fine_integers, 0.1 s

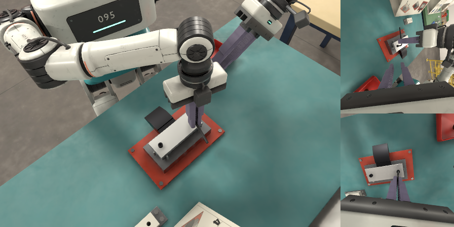R 497 94 98, 9 -3 -100, 4 100 -2, 5. L 408 211 165, 0 -71 -71, 0 -71 71, 26. Base. Camera 750 -60 655, -47 17 -87, 43 90 -6
49663,9359,9756,561,30546,-387,519,40785,21057,16480,23552,13,39,2586,0,0,0

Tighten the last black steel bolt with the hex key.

49669,9201,9658,916,30493,-483,0,40783,21036,16502,23555,13,39,2586,-3,1,-1
